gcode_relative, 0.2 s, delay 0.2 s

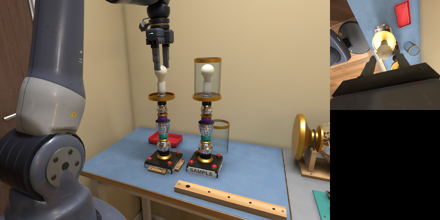R 528 7 395, 2 -1 -100, 100 1 2, 56. Base. Camera -122 -348 458, 84 45 -29, 46 -89 -4

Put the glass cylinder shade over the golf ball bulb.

G91 G1 X-11.9 Y-43.0 Z27.2 A-2.1 B0.1 C-2.7 S100.2
